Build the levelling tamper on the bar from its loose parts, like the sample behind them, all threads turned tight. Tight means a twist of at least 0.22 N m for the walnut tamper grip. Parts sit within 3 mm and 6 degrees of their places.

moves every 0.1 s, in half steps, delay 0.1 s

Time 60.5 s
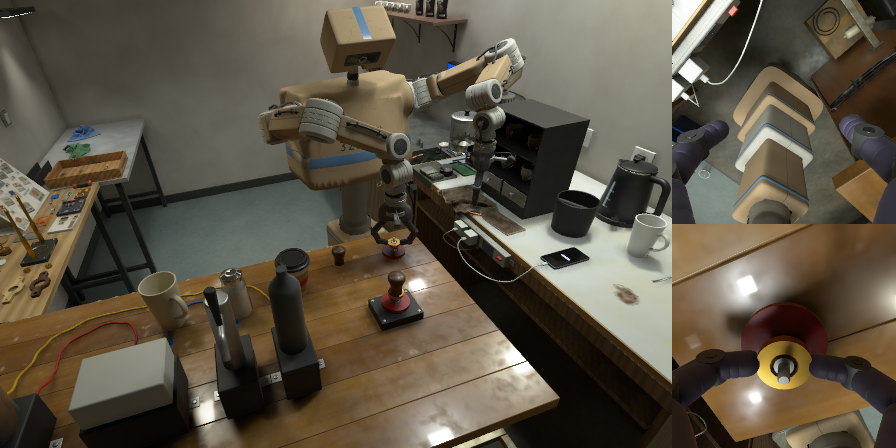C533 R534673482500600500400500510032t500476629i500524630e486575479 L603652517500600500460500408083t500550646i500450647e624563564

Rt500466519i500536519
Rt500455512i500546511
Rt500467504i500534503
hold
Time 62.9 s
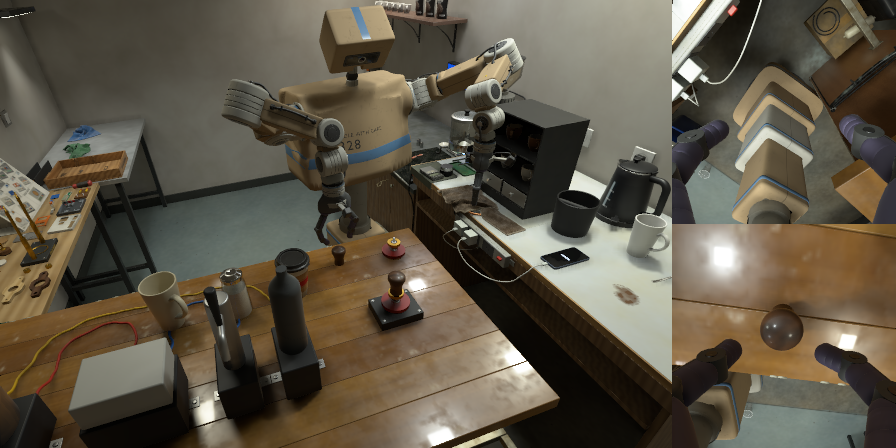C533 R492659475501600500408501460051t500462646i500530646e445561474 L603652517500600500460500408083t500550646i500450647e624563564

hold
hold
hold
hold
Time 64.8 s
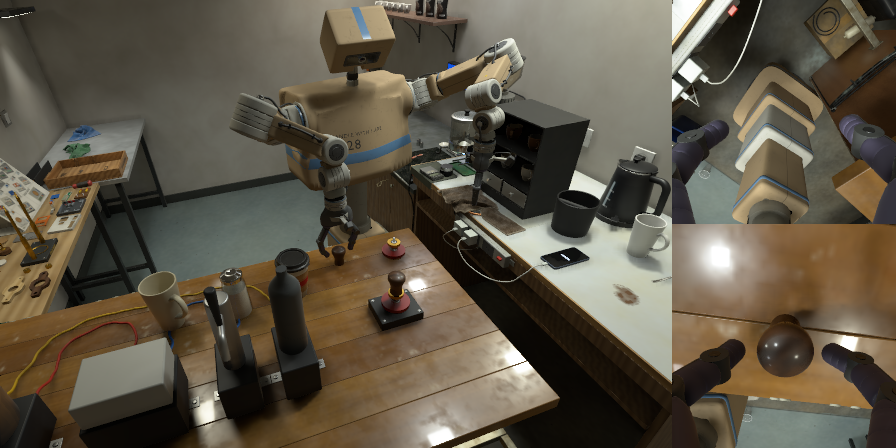C533 R493669476500600500408500461057t500463646i500536647e449568471 L603652517500600500460500408083t500550646i500450647e624562564

hold
Rt500505500i500495500
Rt500504500i500495500
Rt500504500i500495500
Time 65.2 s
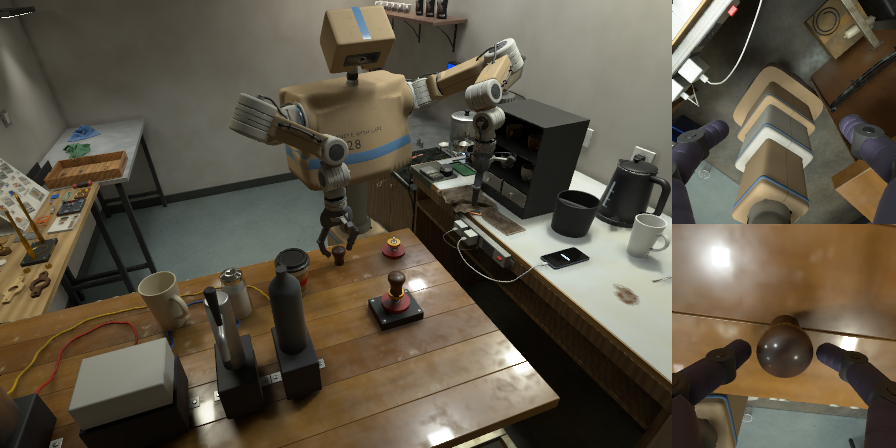C533 R493669475500600500408500461046t500468646i500531647e449568471 L603652517500600500460500408083t500550646i500450647e624563564

Rt500504500i500495500
Rt500504500i500495500
Rt500504500i500495500
Rt500502500i500496499
Rt500507498i500488496
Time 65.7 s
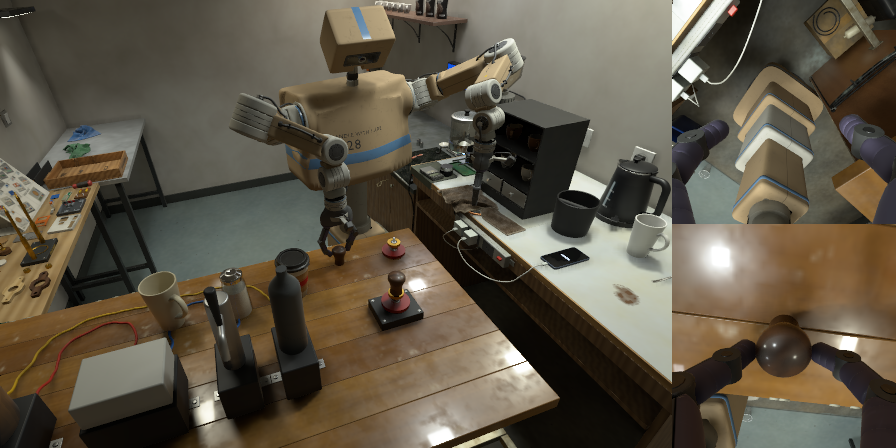C533 R493669475500600500408500461038t500472646i500527647e449568471 L603652517500600500460500408083t500550646i500450647e624563564

Rt500513496i500480493
Rt500515495i500478492
R499486502t500516495i500478493 L491500498498496503500
R499466502 L478502493495490506500
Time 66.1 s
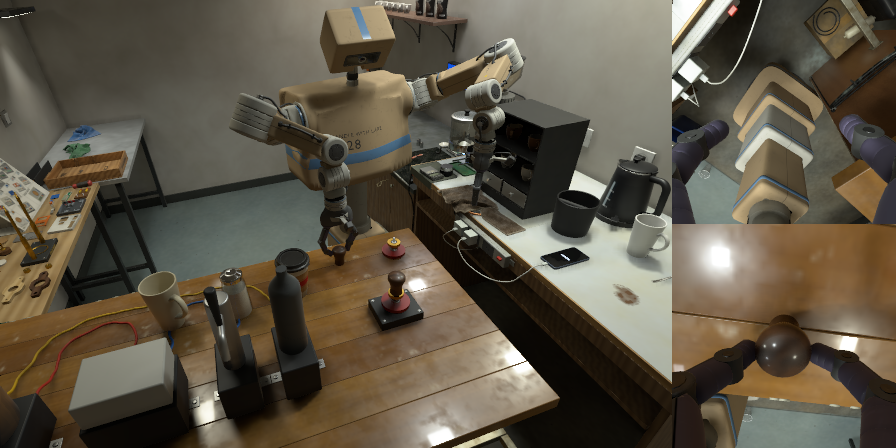C533 R493669475500600500408500461035t500473646i500525646e448567471 L603652517500600500461500408083t500550646i500450647e624563564

R509446504500496500500t500516495i500477492 L463506486493482512500
R527434508500490500500 L449510481491476518500
R551438516500484500500t500516495i500476492 L441512475489472521500
R575454524500478500500 L441514472489470524500
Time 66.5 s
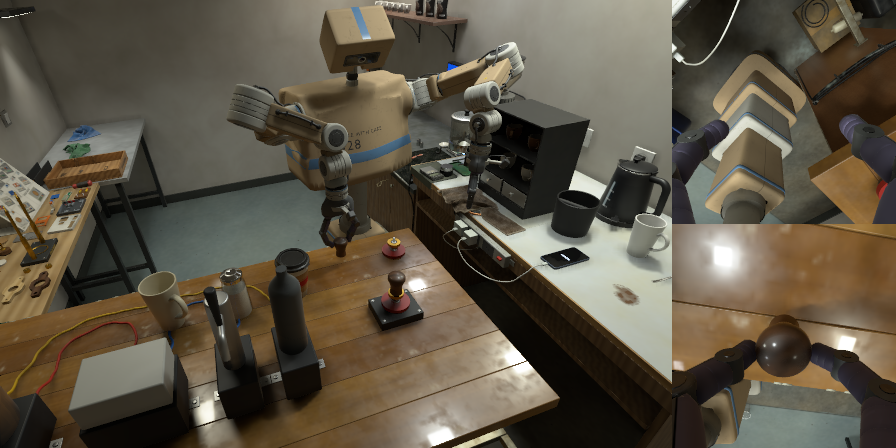C533 R497658476501600500410501456035t500474645i500525646e450560475 L594654513490599494475492404083t500550646i500450647e626567563

R587470531502474501500 L441514472491472526500
R589476538502472501500 L439514474491472526500
R586478536500474500500 L439512474492472527500
R583478530498474499500 L437512474494472528500
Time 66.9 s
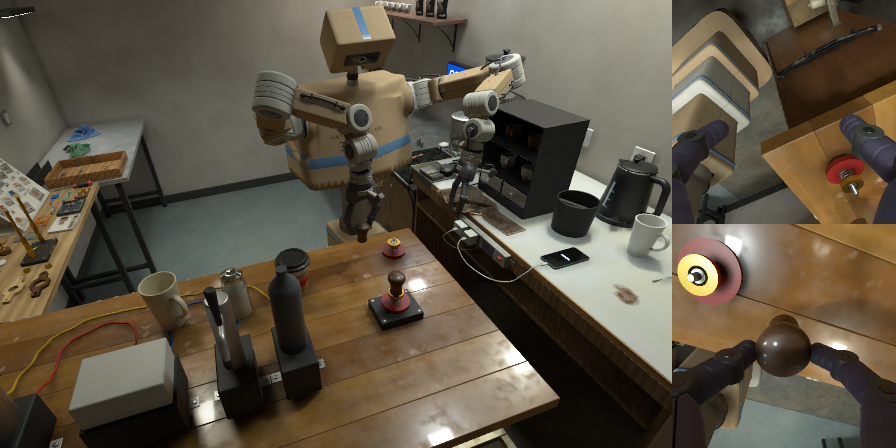C533 R515652482500600501420500440035t500474646i500525646e468557479 L581658506475596484498483401083t500550646i500450647e628575561

R574482521500476497500 L437512474494472528500
R556488515501482498500 L438512473495474526500e503542487
R534492508501490498500 L436512471497474528500e500538487
L436514471498474529500
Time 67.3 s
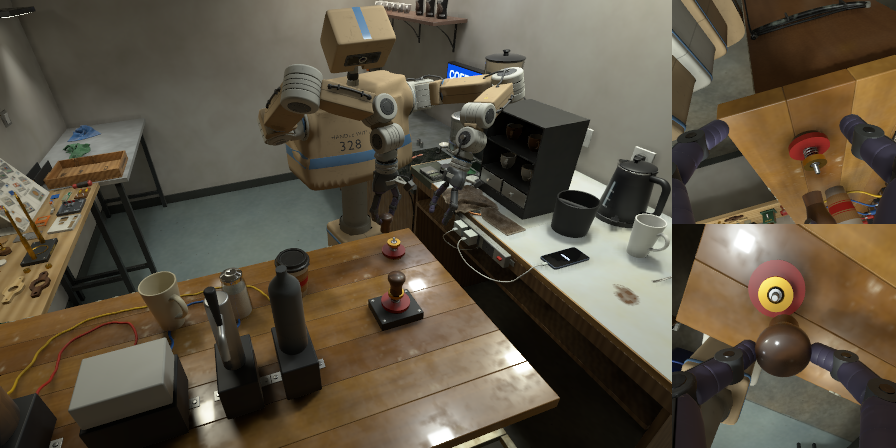C533 R530649486500600501430500429035t500474646i500525646e479557485 L567661500460588475521482404083t500550646i500450647e628584558

L437514474499476532500
R494496501498500499500 L435512473499476532500
L438514473500478530500
L439514474501480531500
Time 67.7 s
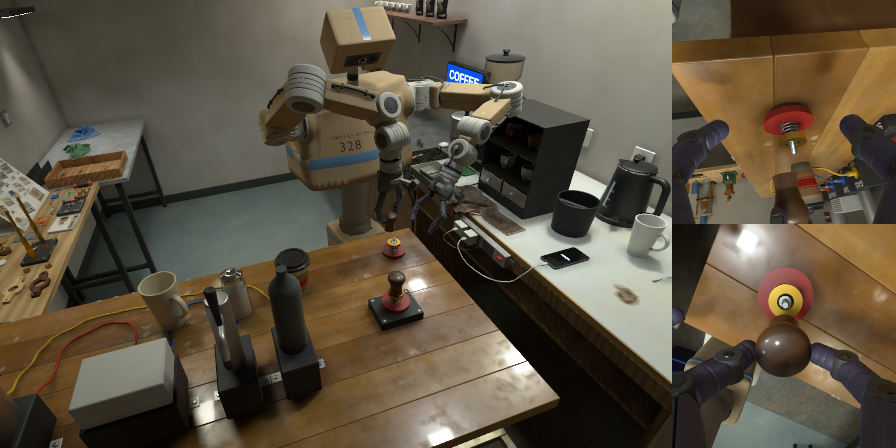C533 R531649486500600501431501428035t500474646i500525646e479557485 L554664494447578466542489410083t500550646i500450647e627595555

L445514476501480528500
L458508483501486521500
L472504491500492513500
R498498503 L487500497500496507500
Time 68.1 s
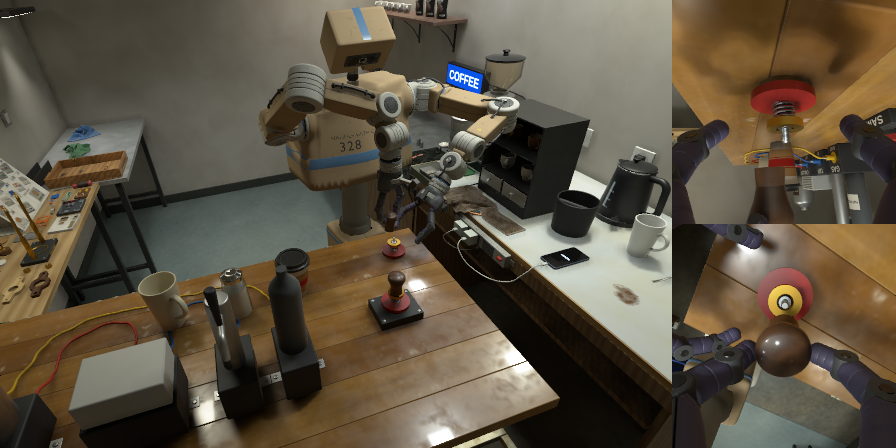C533 R531649486500600501431501428035t500474646i500525646e479557485 L543666489438568461553500415083t500550646i500450647e625604553

L494498501
hold
hold
hold
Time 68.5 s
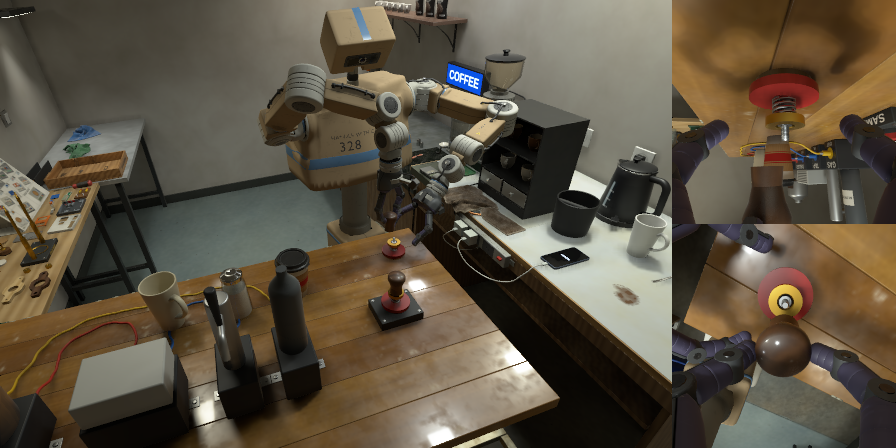C533 R531649486500600501431501428035t500474646i500525646e479557485 L543666488437567460554500416083t500550646i500450647e625605553

hold
R496498502
L496498502
R496498502
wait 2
R508504493 L486516495
R518510483 L477532487
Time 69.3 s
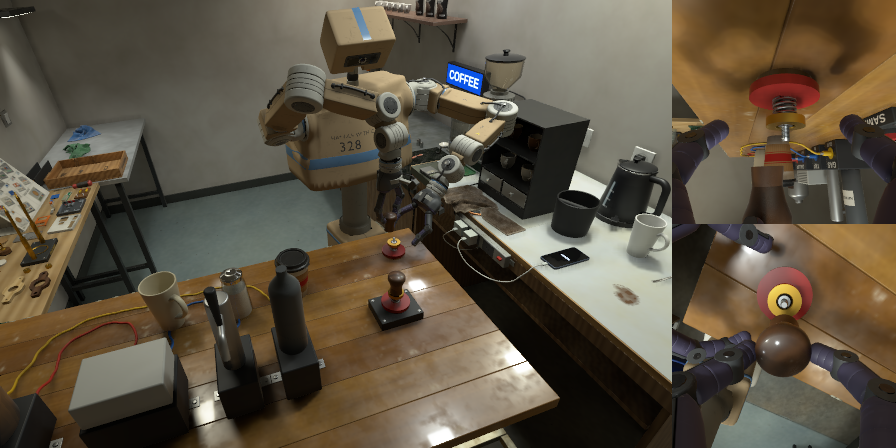C533 R531649486500600501431501428035t500474646i500525646e479557485 L542667488437567460554500416083t500550646i500450647e624606553

R515516484 L473538482
R506516492 L474532485
R500510500 L474526488
L479518491
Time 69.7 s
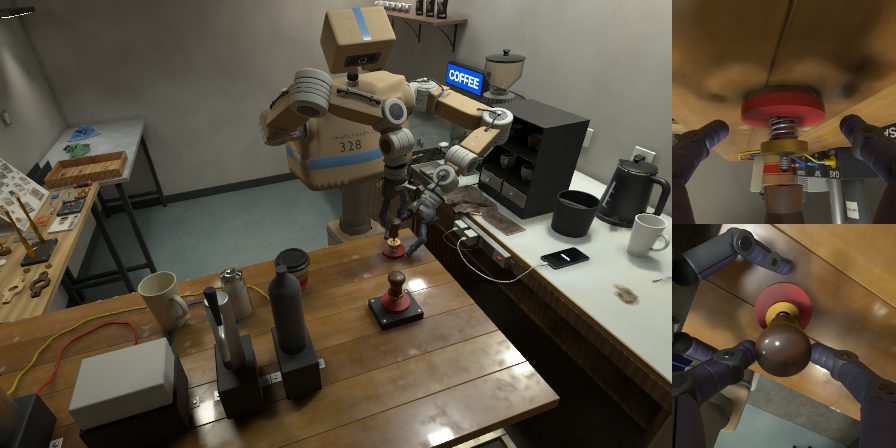C533 R534653483500600501431501428035t500474646i500525646e482560484 L537675484437567460554501416083t500550646i500450647e619611549

L488508496
hold
L499498502
hold
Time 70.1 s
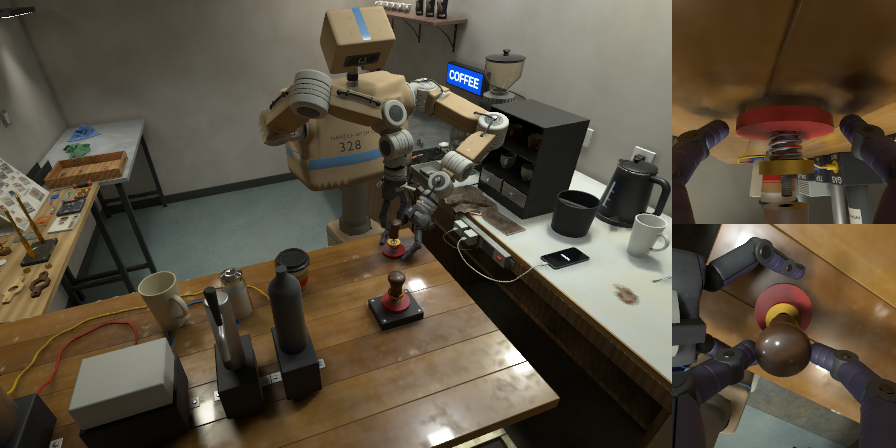C533 R534653483500600501431501428035t500474646i500525646e482560484 L535677483437567460554500416083t500550646i500450647e617612548

R499498502 Lt500494500i500505500
R499500502
R500502503 Li500505500
R500504503 Li500505500
R499506502 Li500505500
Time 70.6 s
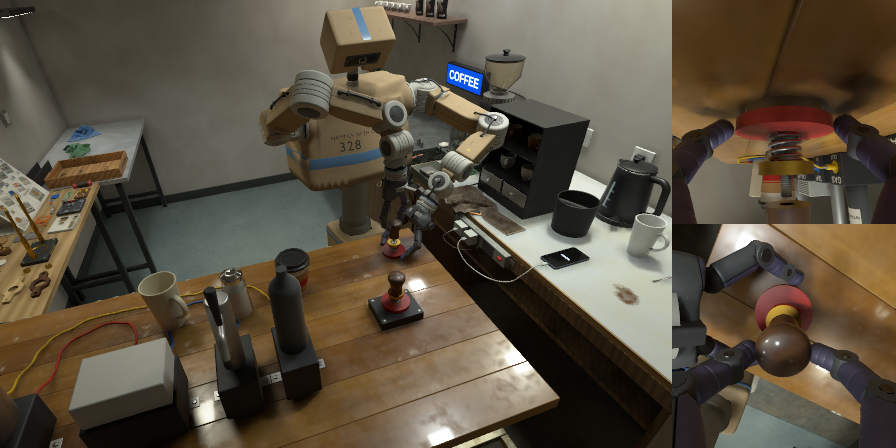C533 R534653483500600501431501428035t500474646i500525646e482561484 L535677483437567460554500416073t500545646i500455647e617612548

R498508503 Li500505500
R498510503 Lt500496500i500505500
R498510503 Lt500495500i500505500
R497508500 Lt500495500i500501500
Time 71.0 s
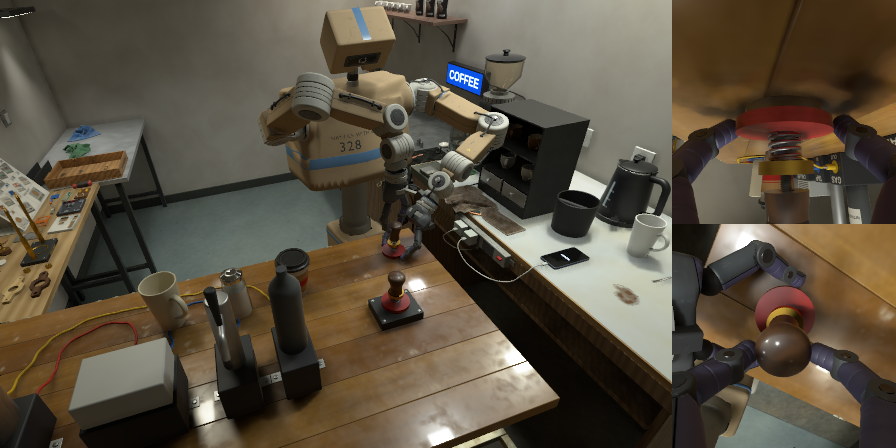C533 R534656483500600501431501428035t500474646i500525646e483562484 L535677483437567460554500416066t500543646i500460647e617612548

R496504502 Lt500497500i500505500
R499502502 Lt500491499i500515498
R499502502 Lt500484497i500524495
Lt500482497i500526494
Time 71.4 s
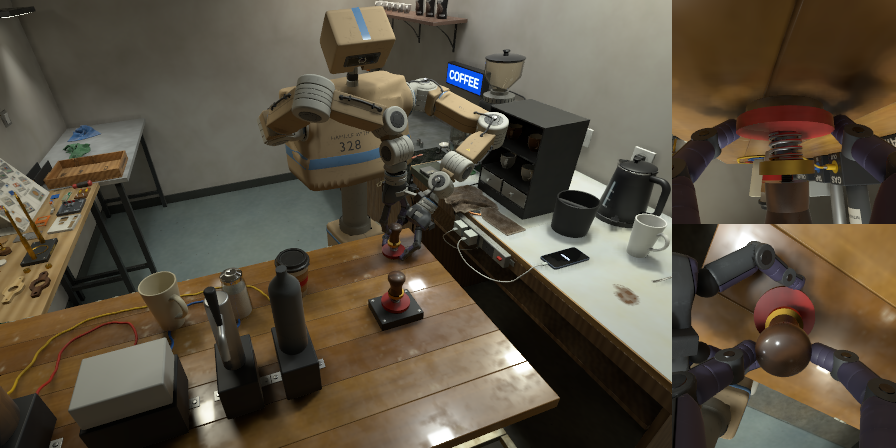C533 R534656483501600501431501428034t500474645i500525646e483562484 L535677483438567460554500416062t500541646i500462646e617612548

Rt500520493i500471489 Lt500478496i500531492
Rt500532485i500456476 Lt500465490i500548481
R499502502500502500500t500538480i500449467 Lt500459486i500556473
R499502502500516500500t500538480i500448467 L499498502t500456484i500557471
R496502502500536500500i500448466 L499500502
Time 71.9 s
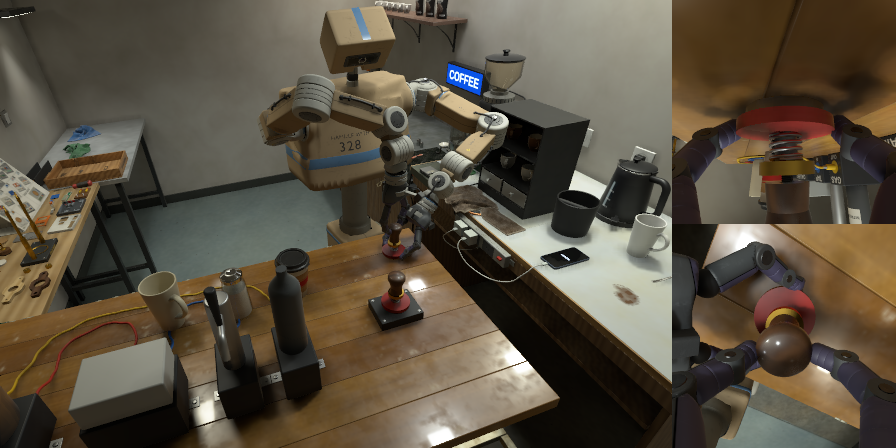C533 R534657483500600501428501431033t500475645i500525646e483563483 L535677483437567460554500416060t500540646i500463646e617612548

R496502502500566500500e502510494 Li500558471
R499502502500592500500 Li500558470
R499502502500606500500
R496502502500606500500
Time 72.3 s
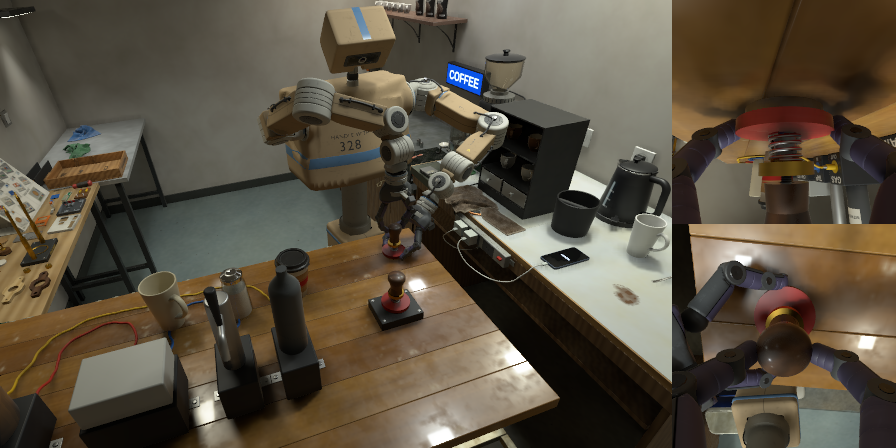C533 R535657483501600500402501483033t500475645i500524646e483565482 L535677483437567460554500416060t500540646i500463646e617612548

R496502502500608500500
R496502502500606500500
R496502502500606500500e505512496
R496502502500606500500e506506499
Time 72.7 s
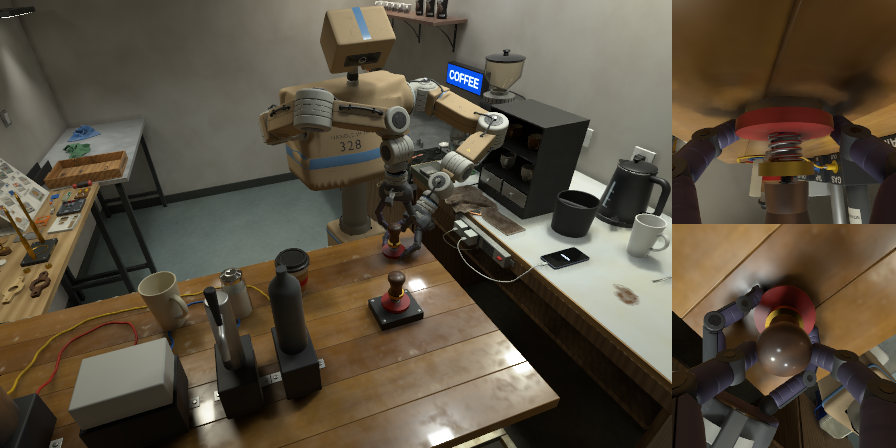C533 R535657483501600500417501556033t500475645i500524646e483569480 L535677483437567460554500416060t500540646i500462646e617612548

R498502503500608500500e506502502
R496502502500606500500e506504502
R496502502500608500500e506502502
R496502502500608500500e506504502
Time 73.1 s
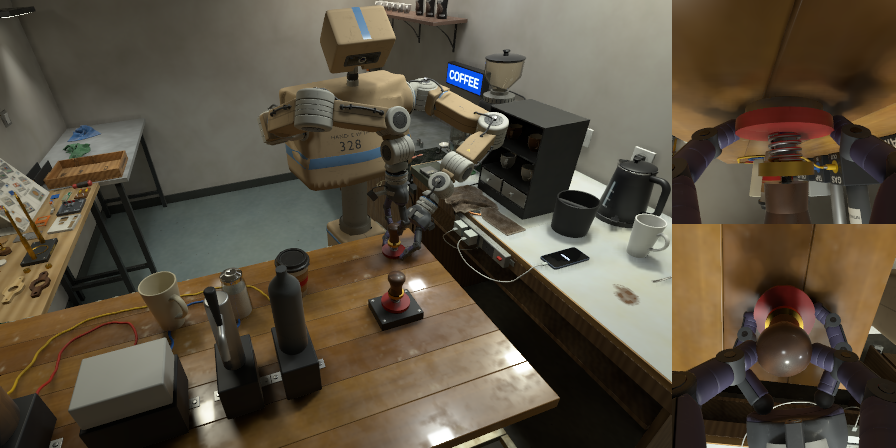C533 R535657483501600499480501598033t500475645i500524646e483568480 L535677483437567460554500416060t500539646i500462646e617612548

R496502502500606500500
R496502502500606500500e504504501
R498502503500608500500
R498502503500606500500e505498504
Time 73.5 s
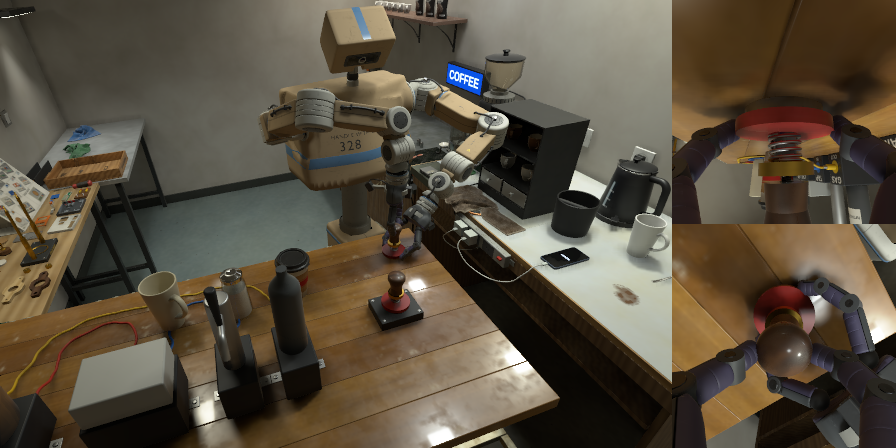C533 R535657483500600499554501584033t500475645i500524646e484569480 L535677483437567460554500416060t500539646i500462646e617612548

R498502503500606500500
R498502503500606500500e504504501
R498502503501608498500e503504500
R498502503500606500500e503500502
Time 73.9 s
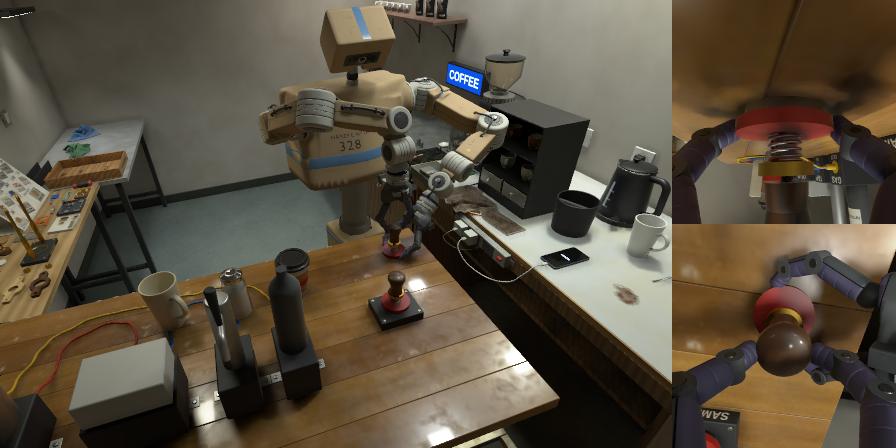C533 R535657482500600499597500523033t500475645i500524646e484568480 L535677483437567460554500416060t500539646i500462646e617612548

R498502503500606500500
R498502503500608500500e503504500
R498502503501608498500
R498502503500600500500e501512496
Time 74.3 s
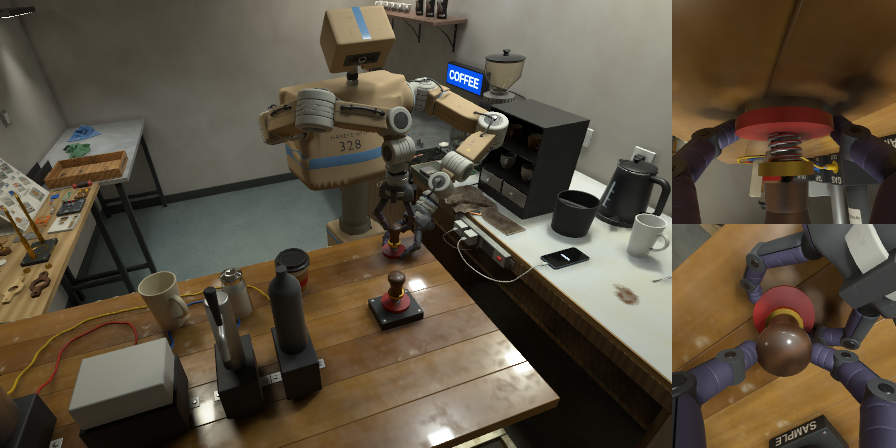C533 R534657482499600500586500448033t500475645i500524646e484569480 L535677483437567460554500416060t500539646i500462646e617612548

R498502503500562500500
R499502502500526500500
R499502502
hold
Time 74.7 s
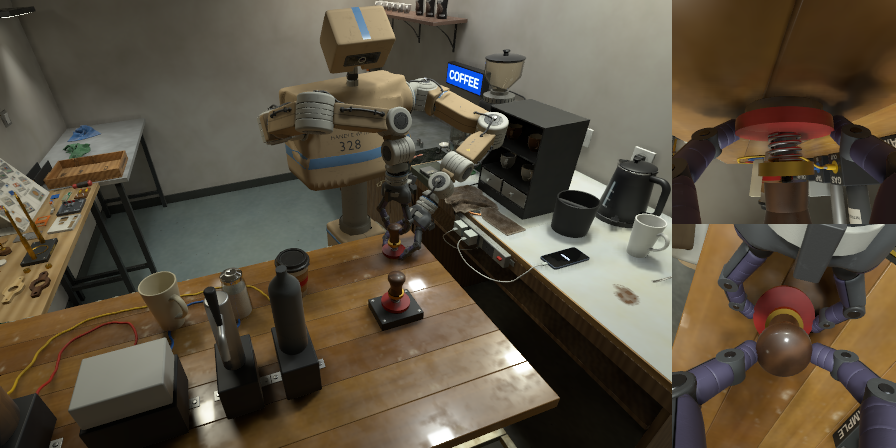C533 R534657482499600500568500427033t500475645i500524646e484570480 L535677483437567460554500416060t500539646i500462646e617612548

Rt500529487i500458478
Rt500510497i500484495
R499502502500496500500t500499500i500501500
R499502504500488500500t500497500i500503500
R498500506500474500500t500496500i500504500
R498498506500440500500t500494500i500506500
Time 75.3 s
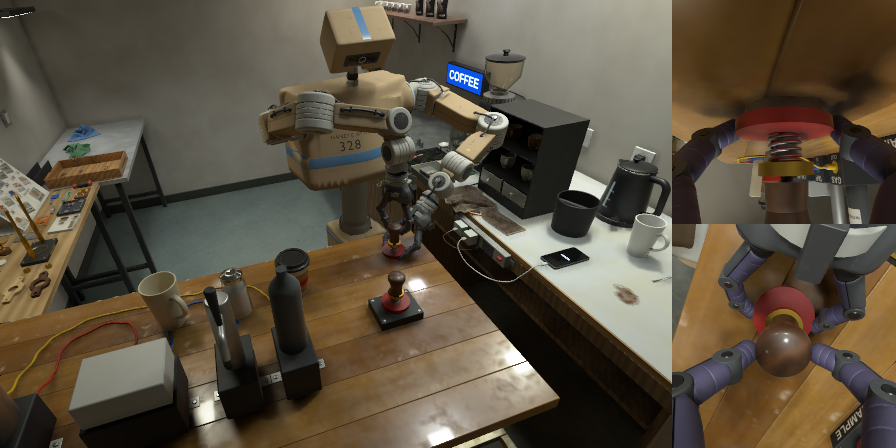C533 R535657483499600500573500431039t500472645i500528646e484570480 L535677483437567460554500416060t500539645i500462646e617612548

R499496504500410500500t500494501i500506500
R498496503500396500500t500497501i500503500e505478514
R498498503500394500500t500500501
R498498503500392500500
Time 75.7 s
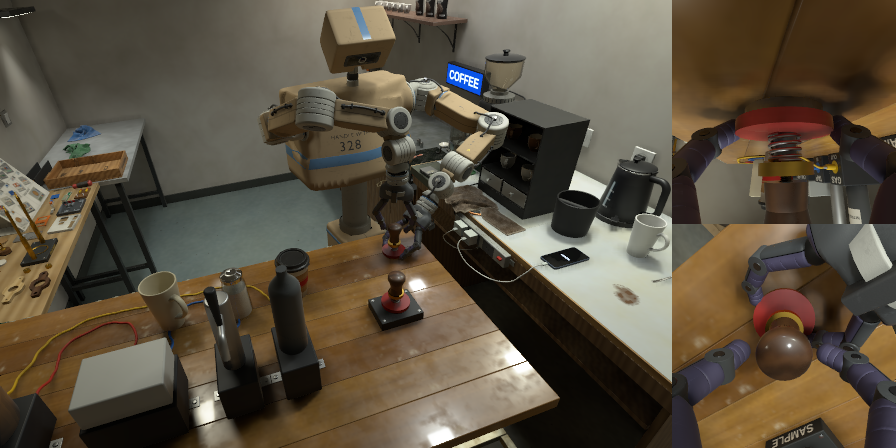C533 R535657483499600499599501489050t500466646i500533646e484566482 L535677483437567460554500416060t500539645i500462646e617612548

R497498500500392500500
R497498500500390500500e503480515
R498498503500392500500
R498496503500392500500
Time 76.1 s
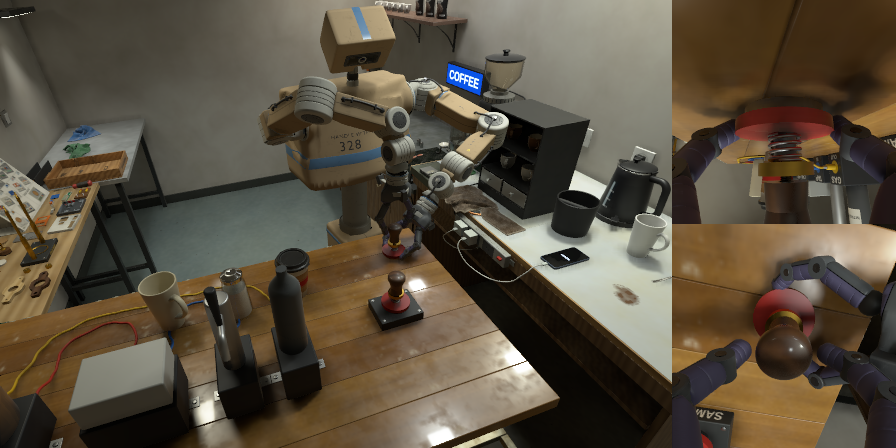C533 R535657483500600499578501563049t500467646i500533646e484562485 L535677483437567460554500416060t500539645i500462646e617612548

R499496502500392500500
R497498500500392500500e505482516
R497498500500394500500
R498498503500392500500
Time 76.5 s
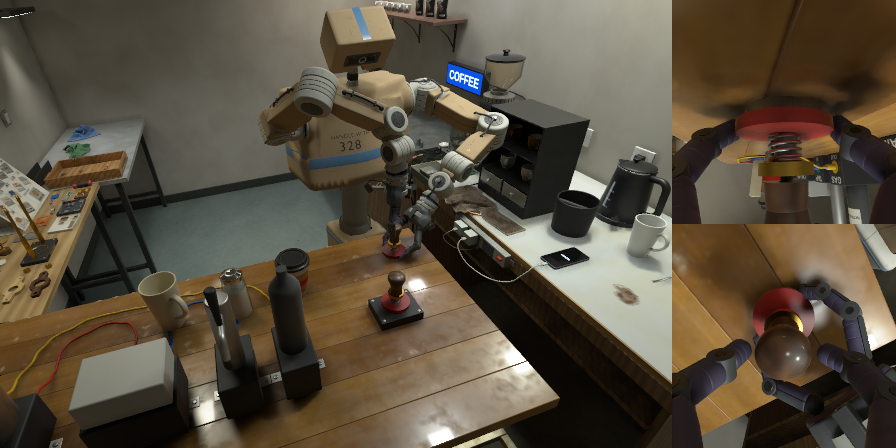C533 R535657483500600499510501600049t500467646i500533646e485558488 L535677483437567460554500416060t500539645i500462646e617612548

R498498503500394500500e504496505
R496498502500392500500e500502497
R499496502500392500500
R499496502500394500500e500504497
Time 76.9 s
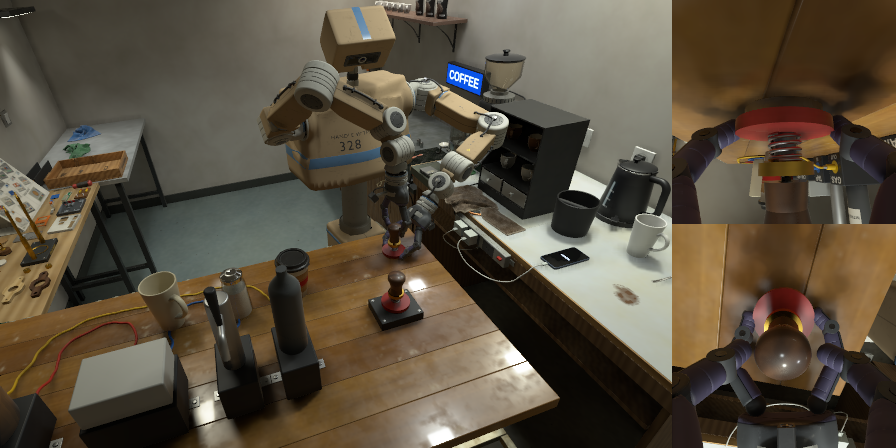C533 R535657483500600500437500578049t500467646i500533646e485556489 L535677483437567460554500416060t500539645i500462646e617612548

R499498502500392500500
R496498502500392500500e501506496
R498498503501390498500e499506494
R498498503501392498500e501504496
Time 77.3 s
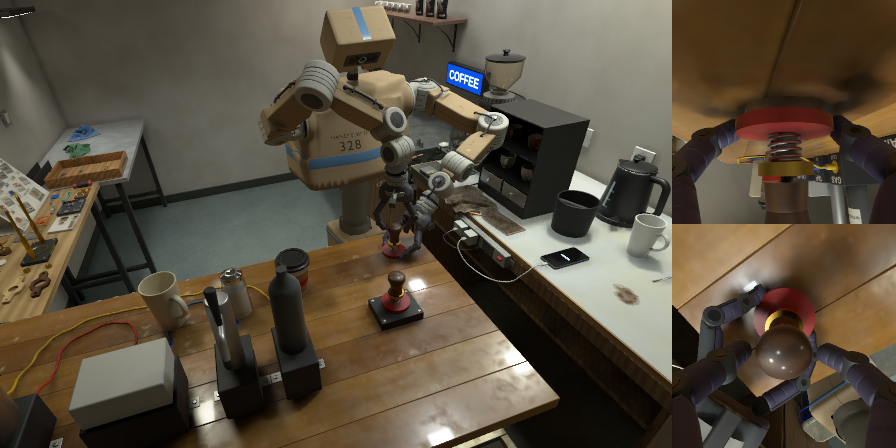C533 R535657483500600500400500509049t500467646i500533646e485557488 L535677483437567460554500416060t500539645i500462646e617612548

R497498500500394500500e504504498
R497498500498392499500
R498498503500394500500e503502502
R498496503500394500500
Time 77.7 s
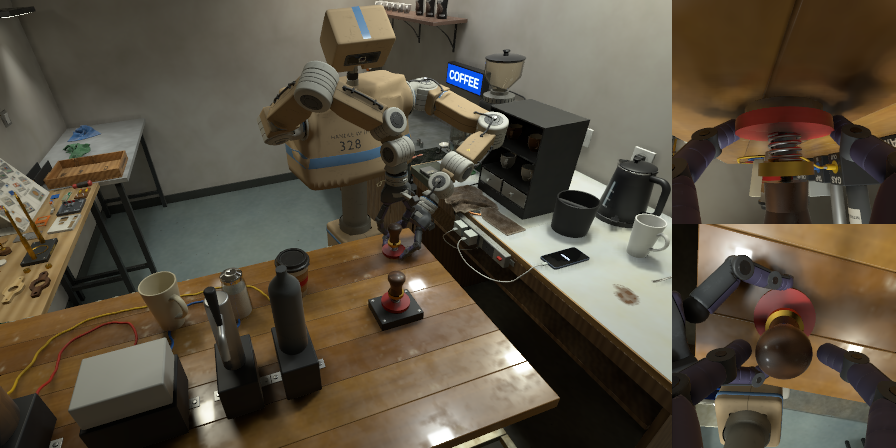C533 R535657483500600501423501436049t500467646i500533646e485557489 L535677483437567460554500416060t500539645i500462646e617612548

R499498502500392500500e503504500
R497498500500392500500
R499498502500400500500
R499496502500436500500
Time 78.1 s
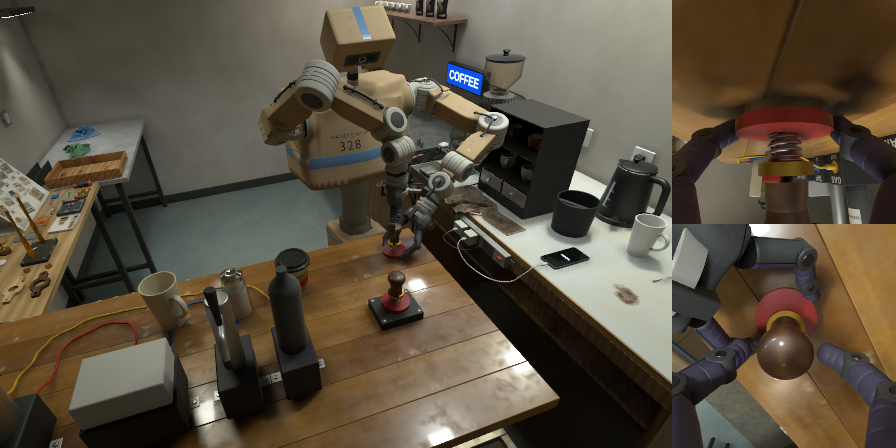C533 R535657483499600501490501400049t500467646i500533646e486555491 L535677483437567460554500416060t500539645i500462646e617612548

R498498503500476500500
hold
hold
Rt500505500i500496501
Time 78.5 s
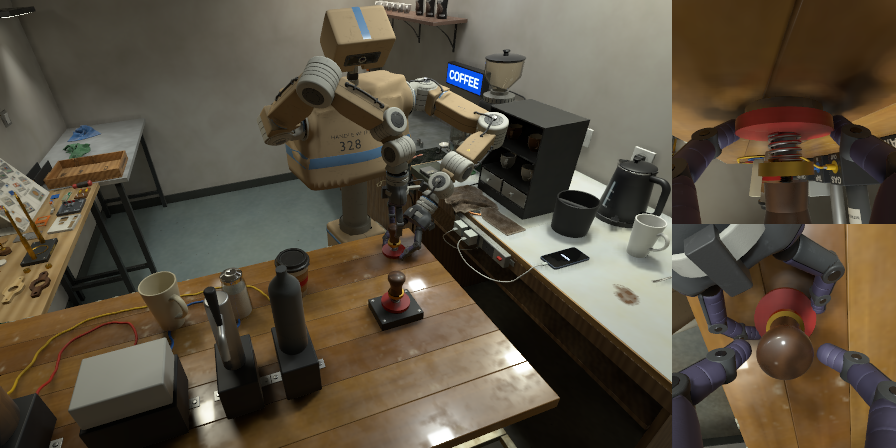C533 R535657483499600501510501400049t500467646i500533646e487555491 L535677483437567460554500416060t500539645i500462646e617612548

hold
Rt500505500i500495500
Rt500505500i500495500
Rt500505500i500494500
Rt500508498i500488497
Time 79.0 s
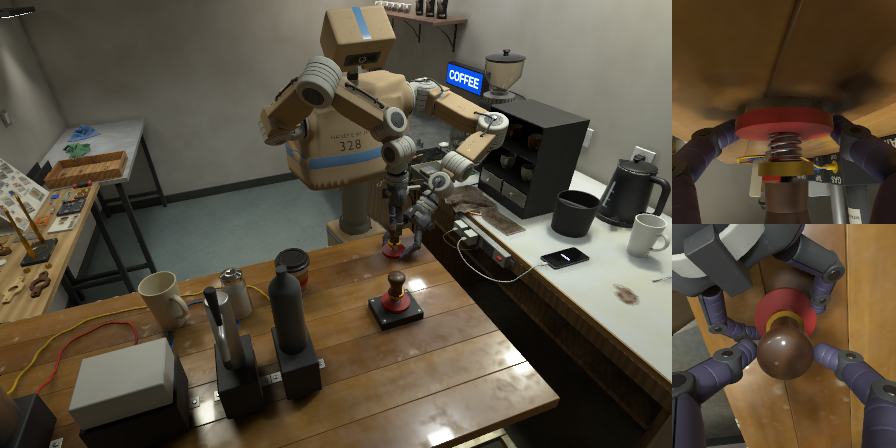C533 R535657483499600501509501400038t500474646i500528647e487555491 L535677483437567460554500416060t500539645i500462646e617612548

Rt500522491i500466486
Rt500535482i500450471
R497496500500508500500t500538479i500447466
R497496500500544500500t500538479i500446465
R497498500498584499500
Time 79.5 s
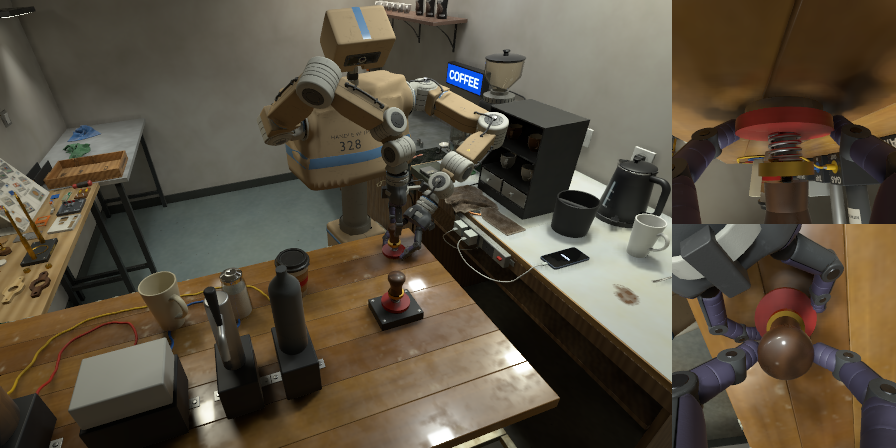C533 R535657483499600501497501400034t500476645i500526646e486556490 L535677483437567460554500416060t500539645i500462646e617612548

R497498500498606499500
R497498500500612500500
R497498500500610500500
R496498502500612500500
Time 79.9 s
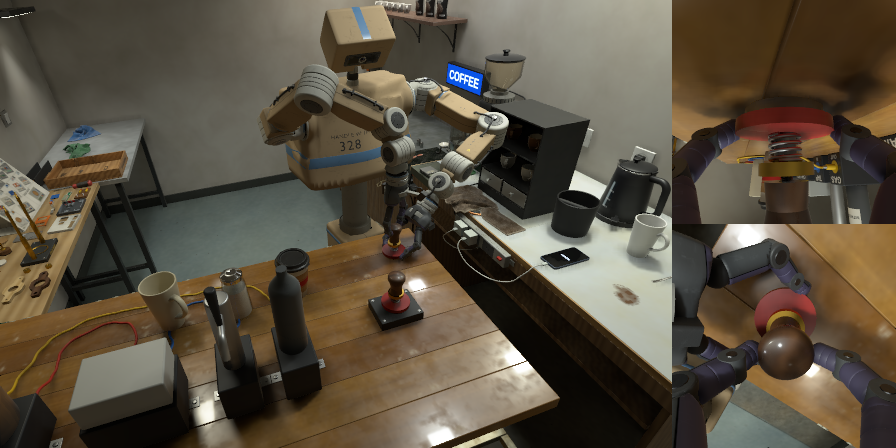C533 R535657483500600501427501432034t500476645i500526646e485560486 L535677483437567460554500416060t500539645i500462646e617612548

R494498501500610500500
R496498502500610500500
R496498502500610500500
R496498502500610500500
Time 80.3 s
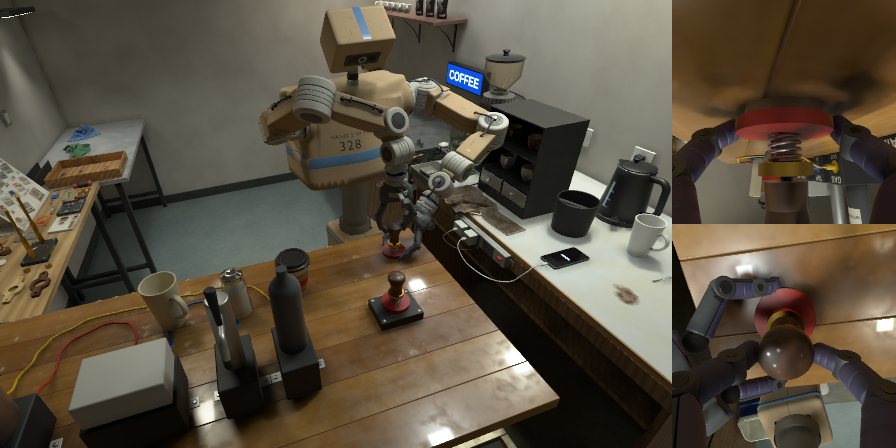C533 R535657483501600500400501507034t500476645i500526646e483564482 L535677483437567460554500416060t500539645i500462646e617612548

R495498504500608500500e502516491
R495498504500608500500
R495498504500612500500
R495498504500608500500
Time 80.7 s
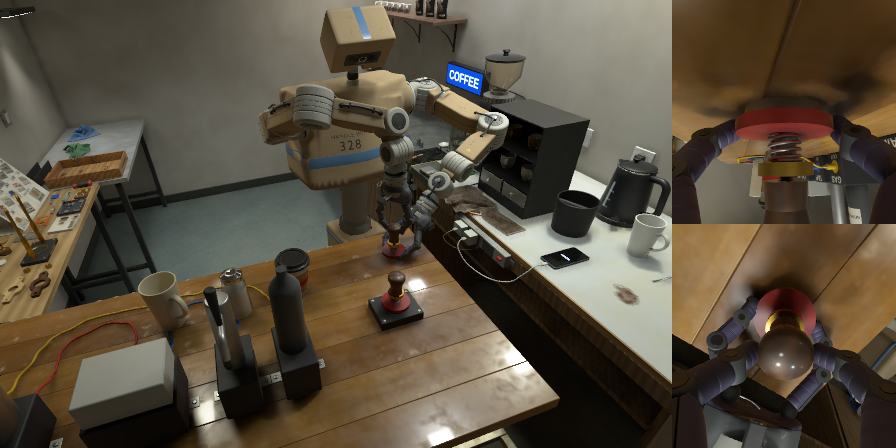C533 R534657482501600500435501576034t500476645i500526646e482568480 L535677483437567460554500416060t500539645i500462646e617612548

R496498505500612500500e506506502
R496498505500612500500
R496498505500610500500e506498505
R496498505500608500500e506496505
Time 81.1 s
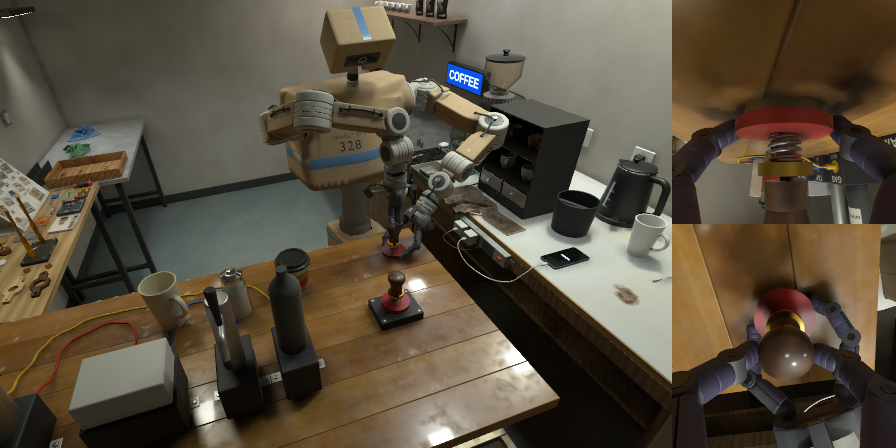C533 R534657483501600499510501599034t500476645i500526646e483569479 L535677483437567460554500416060t500539645i500462646e617612548

R498498506500610500500e508496506
R499498504500610500500
R499498504500608500500e506502502
R499498504500608500500e505500504
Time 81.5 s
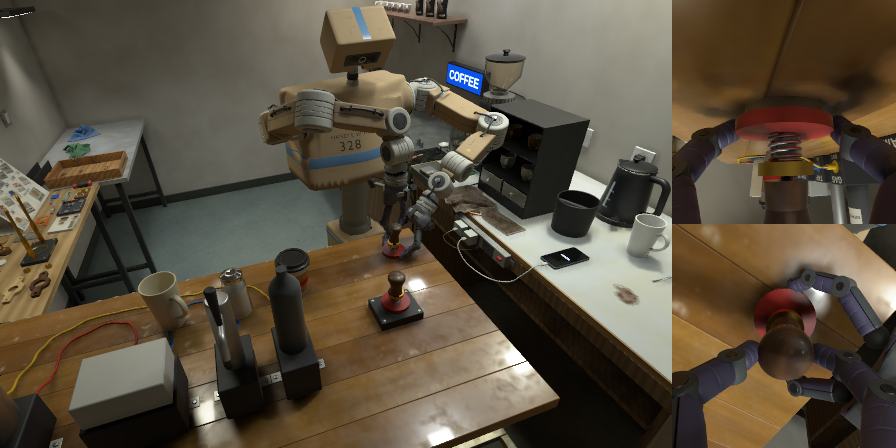C533 R534657483500600499578501562034t500476645i500526646e483569480 L535677483437567460554500416060t500539645i500462646e617612548

R499498504500610500500e505498504
R499498504500610500500e504504501
R499498504500612500500e503500502
R500498503500610500500
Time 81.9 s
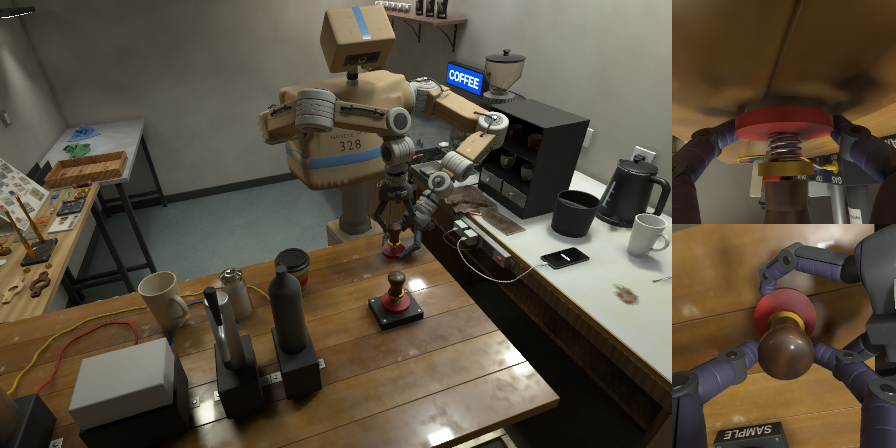C533 R534657483499600500599501486034t500476645i500526646e484569480 L535677483437567460554500416060t500539645i500462646e617612548

R500498503500610500500
R499498502500602500500e501506498
R499498502500564500500
R499498502500524500500
